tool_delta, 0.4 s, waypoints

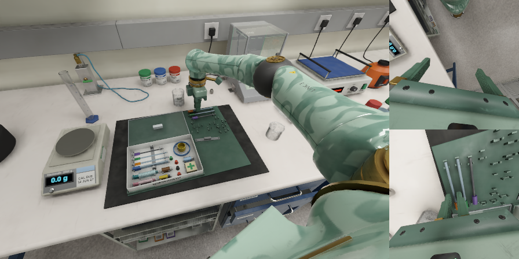R 12 469 575, 0 100 0, 26 0 -96, 14. L -461 270 -67, 1 100 0, -38 0 -92, 110. Base. Camera 507, 0 73 68, 100 0 0

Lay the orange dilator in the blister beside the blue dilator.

R500501509501500500500 L500500500 B500500500
